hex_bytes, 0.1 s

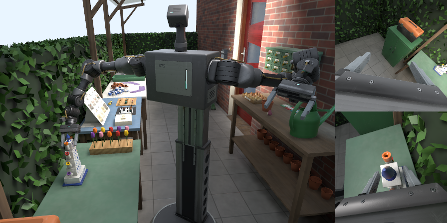R -608 641 1168, 6 77 -64, -100 1 -8, 63. L 401 272 716, -63 54 -56, -71 -10 69, 110. Base. Camera 890, -1 35 94, 100 2 0

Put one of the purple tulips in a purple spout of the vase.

8167FF7428008008006C3800800800800800800000800800800
